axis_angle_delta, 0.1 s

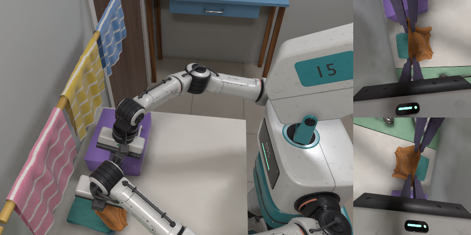R 626 11 166, 32 18 -93, 94 -15 30, 8. L 651 115 166, 26 -22 -94, -94 15 -30, 7. Base. Camera 431 574 1054, -1 -67 -74, -100 3 0

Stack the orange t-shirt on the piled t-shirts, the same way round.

right position: 1.5 -0.4 -1.3; rotation: -0.32 -0.95 -0.01 1.6; gripper: 0.8
left position: 1.5 -0.3 -1.3; rotation: -0.03 -1.00 0.05 1.5; gripper: 0.5
base: 0.0 0.0 0.0
